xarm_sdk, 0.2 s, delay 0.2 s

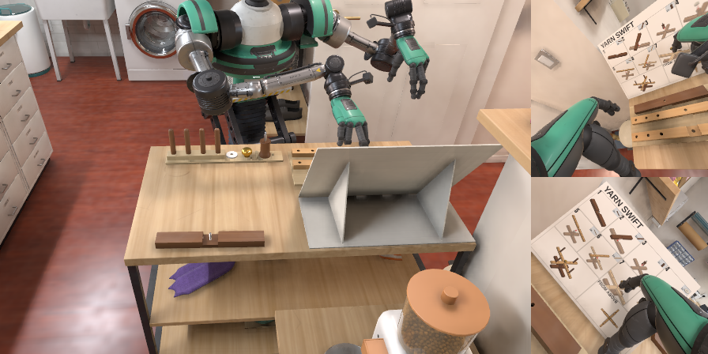R 585 42 138, 21 -9 -97, 97 -6 22, 96, tips 15 -12 123, 23 106 124, 6 106 125, -10 40 66, -21 39 60. L 467 288 226, 0 0 -100, -100 0 0, 96, tips 15 12 123, 23 -106 124, 6 -106 125, -10 -40 66, -22 -39 60. Base. Camera 1338 -581 757, -71 35 -61, 42 91 3
right.set_servo_cartesian([585.2, 41.9, 138.0, 167.2, 4.5, 85.2])
right.set_gripper_position(850)
right.move_thumb(15.1, -12.2, 123.0)
right.move_index(23.3, 105.6, 124.3)
right.move_middle(5.9, 106.2, 125.3)
right.move_ring(-10.1, 40.2, 66.4)
right.move_little(-21.4, 39.1, 60.0)
left.set_servo_cartesian([467.5, 287.7, 225.6, 180.0, 0.0, -90.0])
left.set_gripper_position(850)
left.move_thumb(15.1, 12.3, 123.0)
left.move_index(23.2, -105.6, 124.3)
left.move_middle(6.1, -106.2, 125.3)
left.move_ring(-9.8, -40.4, 66.4)
left.move_little(-21.5, -38.8, 60.2)
base.move(0.0, 0.0, 0.0)

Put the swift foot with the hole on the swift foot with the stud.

right.set_servo_cartesian([564.7, 36.9, 122.5, 177.7, 1.1, 78.9])
right.move_thumb(14.9, -11.9, 123.1)
right.move_index(22.6, 105.6, 124.3)
right.move_middle(5.4, 106.2, 125.3)
right.move_ring(-10.1, 40.4, 66.3)
right.move_little(-21.2, 38.7, 60.2)
left.set_servo_cartesian([467.5, 287.4, 225.7, 180.0, 0.0, -89.9])
left.move_thumb(15.0, 12.0, 123.1)
left.move_index(22.6, -105.7, 124.2)
left.move_middle(5.4, -106.2, 125.3)
left.move_ring(-9.8, -40.4, 66.2)
left.move_little(-21.4, -38.8, 60.5)
base.move(0.1, 0.0, 0.0)
